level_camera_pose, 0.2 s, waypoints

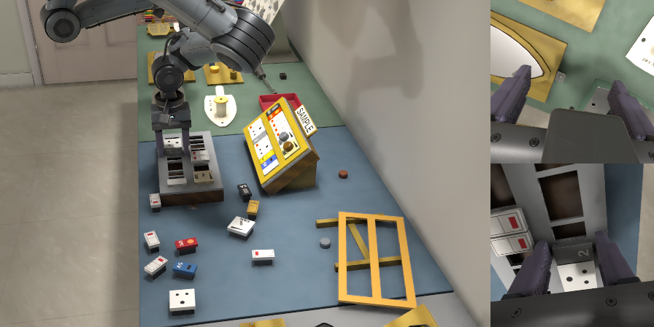R -180 737 1215, 0 100 0, -99 0 -16, 53. L -174 637 1701, 7 99 16, 35 12 -93, 94. Base. Camera 789, 0 54 84, 100 0 0
R455684554500600500401500484053 L456659675507599516535512407094 B500500500

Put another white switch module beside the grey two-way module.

R455681551500600500402500483063
